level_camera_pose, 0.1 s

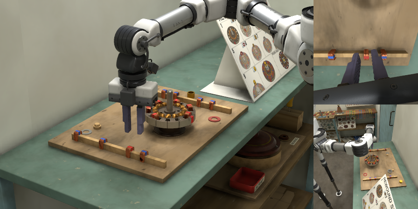R -58 568 1166, 0 100 0, 94 0 -33, 22. Base. Camera 656, 0 40 92, 100 0 0
R486642542500600500594500467022 B500500500

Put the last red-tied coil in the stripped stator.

R483646538500600501587500451022
